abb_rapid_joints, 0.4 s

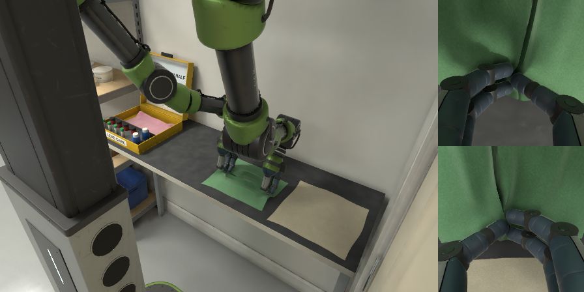R joints -7 16 57 5 -113 7, 470 -168 16, 1 0 -100, 100 0 1, 0, tips 0 -11 143, 12 4 144, -12 1 145. L joints -23 26 42 15 -105 22, 476 23 15, 0 0 -100, -100 0 0, 0, tips 0 8 143, 12 -7 144, -12 -4 145. Torso joints 779. Base. Camera -290 -486 718, 68 49 -54, 59 -81 2
T_ROB_R: MoveAbsJ [-6.6,16.4,57.4,4.5,-113.2,6.7], vmax, fine, tool0;
T_ROB_R: g_MoveTo 0.0;
T_ROB_R: Set_thumb [0.0,-11.4,142.8];
T_ROB_R: Set_index [11.5,3.5,143.9];
T_ROB_R: Set_middle [-11.5,0.6,144.8];
T_ROB_L: MoveAbsJ [-23.1,26.4,41.8,15.0,-105.2,22.3], vmax, fine, tool0;
T_ROB_L: g_MoveTo 0.0;
T_ROB_L: Set_thumb [0.0,8.4,142.7];
T_ROB_L: Set_index [11.5,-6.6,144.4];
T_ROB_L: Set_middle [-11.5,-4.0,144.7];
Set_torso [778.6];
Set_base [0.0,0.0,0.0];

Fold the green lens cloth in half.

T_ROB_R: MoveAbsJ [-6.6,14.9,61.0,4.5,-114.1,6.9], vmax, fine, tool0;
T_ROB_R: Set_thumb [0.0,-1.8,138.9];
T_ROB_R: Set_index [11.5,-2.1,141.5];
T_ROB_R: Set_middle [-11.5,-9.4,140.9];
T_ROB_L: MoveAbsJ [-23.2,24.1,46.9,14.9,-106.8,23.0], vmax, fine, tool0;
T_ROB_L: Set_thumb [0.0,-0.5,138.8];
T_ROB_L: Set_index [11.5,0.5,141.2];
T_ROB_L: Set_middle [-11.5,5.1,140.6];
Set_base [0.0,0.1,0.0];
